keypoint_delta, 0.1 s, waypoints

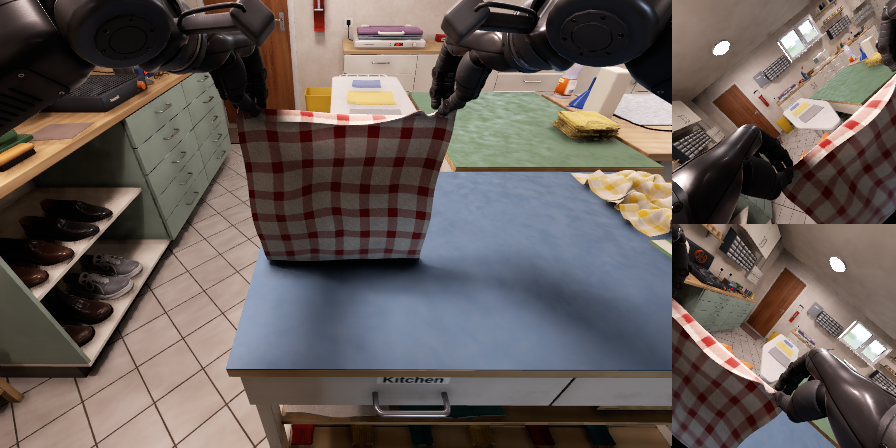R 148 138 446, -9 90 43, -18 -43 88, 0, tips 16 43 122, 21 57 125, 4 55 124, -13 52 122, -28 54 109. L -112 138 446, 9 90 43, -19 44 -88, 0, tips 16 -43 122, 21 -56 125, 4 -56 124, -12 -52 122, -27 -54 109. Base. Head 0 32. Camera 1331, 0 61 79, 100 0 0

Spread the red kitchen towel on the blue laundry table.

R498523483504507478504510480t501506498i500495498m500499499r500500500l500500500 L502523483495507479496510480t500495498i500506498m500500499r500500500l500499500 B500500500 E500501
